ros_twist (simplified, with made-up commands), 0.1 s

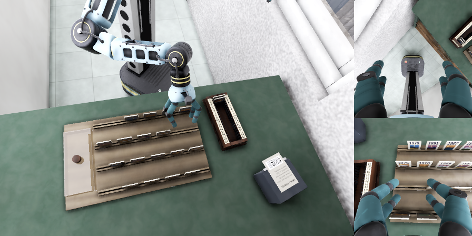R 478 -493 106, 42 -39 -82, -68 -73 -1, 54, tips 19 -35 131, 19 35 131, -19 35 131, -19 -35 131. L 494 -4 336, 0 0 -100, 0 -100 0, 112, tips 19 66 131, 19 -66 131, -19 -66 131, -19 66 131. Base. Camera 556 -771 759, -14 38 -92, 84 54 10

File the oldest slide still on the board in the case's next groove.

right_twist: {linear: {x: -0.068, y: -0.152, z: -0.008}, angular: {x: 0.01, y: 0.00, z: -0.04}}
right_gripper: {position: 0.055}
right_thumb: {thumb_x: 0.000, thumb_y: 0.000, thumb_z: 0.000}
right_index: {index_x: 0.000, index_y: 0.000, index_z: 0.000}
right_middle: {middle_x: 0.000, middle_y: 0.000, middle_z: 0.000}
right_ring: {ring_x: 0.000, ring_y: 0.000, ring_z: 0.000}
left_twist: {linear: {x: 0.000, y: 0.000, z: 0.000}, angular: {x: 0.00, y: 0.00, z: 0.00}}
left_gripper: {position: 0.112}
left_thumb: {thumb_x: 0.000, thumb_y: 0.000, thumb_z: 0.000}
left_index: {index_x: 0.000, index_y: 0.000, index_z: 0.000}
left_middle: {middle_x: 0.000, middle_y: 0.000, middle_z: 0.000}
left_ring: {ring_x: 0.000, ring_y: 0.000, ring_z: 0.000}
cmd_vel: {linear: {x: 0.000, y: 0.000}, angular: {z: 0.00}}
